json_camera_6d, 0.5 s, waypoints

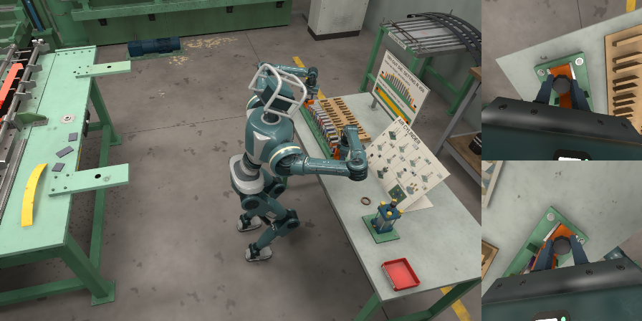R 562 -9 1805, 2 68 73, -43 67 -61, 32. L 445 -398 2166, 0 68 73, 95 22 -21, 32. Base. Camera 2229, -1 -68 -73
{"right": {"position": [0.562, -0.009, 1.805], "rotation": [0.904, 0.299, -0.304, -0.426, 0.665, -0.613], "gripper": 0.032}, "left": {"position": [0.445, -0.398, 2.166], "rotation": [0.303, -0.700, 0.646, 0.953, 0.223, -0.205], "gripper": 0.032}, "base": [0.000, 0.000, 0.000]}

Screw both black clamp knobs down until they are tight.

{"right": {"position": [0.562, -0.009, 1.805], "rotation": [0.043, 0.730, -0.682, -0.999, 0.046, -0.014], "gripper": 0.001}, "left": {"position": [0.446, -0.398, 2.166], "rotation": [0.987, -0.118, 0.107, 0.159, 0.729, -0.666], "gripper": 0.000}, "base": [0.000, 0.000, 0.001]}
